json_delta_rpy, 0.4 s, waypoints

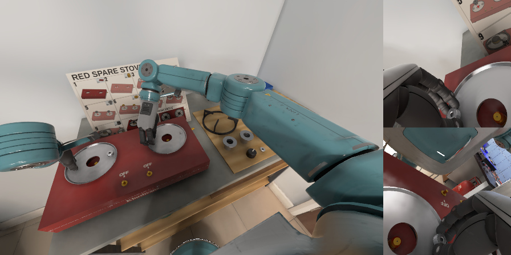R 506 -12 915, -3 11 -99, -85 52 8, 13, tips 15 33 124, 24 61 126, 6 61 125. L 503 237 915, 3 11 -99, -84 -54 -8, 15, tips 15 -29 124, 24 -58 126, 6 -60 126. Base. Head -23 46. Camera 179 -31 1277, 64 -27 -72, -39 -92 0

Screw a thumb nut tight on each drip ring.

{"right": {"position": {"x": -0.5, "y": 0.1, "z": -0.9}, "rotation": {"roll": -1.7, "pitch": 3.6, "yaw": -46.5}, "grip": 0.00, "thumb": {"thumb_x": 2.0, "thumb_y": 14.9, "thumb_z": -4.9}, "index": {"index_x": -1.0, "index_y": -7.0, "index_z": -2.0}, "middle": {"middle_x": -0.8, "middle_y": -5.9, "middle_z": -2.8}}, "left": {"position": {"x": -1.7, "y": 1.0, "z": 0.2}, "rotation": {"roll": -1.6, "pitch": 4.2, "yaw": -46.5}, "grip": 0.00, "thumb": {"thumb_x": 1.4, "thumb_y": -15.6, "thumb_z": -4.2}, "index": {"index_x": -2.5, "index_y": 6.4, "index_z": -2.6}, "middle": {"middle_x": -0.2, "middle_y": 8.6, "middle_z": -3.3}}, "base": {"forward": 0.0, "left": -0.1, "turn_left": 0.0}, "head": {"pan": 0.1, "tilt": 0.0}}
